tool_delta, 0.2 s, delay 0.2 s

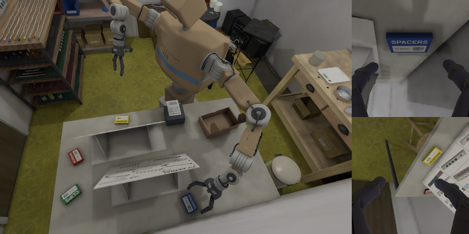R -303 752 767, -14 88 -46, 59 -31 -75, 77, tips 0 -47 146, 0 46 147. L 147 905 90, -58 75 -33, 50 0 -87, 101, tips 0 59 146, 0 -59 146. Base. Camera 973, 5 85 52, 100 -6 0

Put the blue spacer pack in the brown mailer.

R500500500500500500501t500500500i500500500 L511500540500500500499t500500500i500500500 B500500500
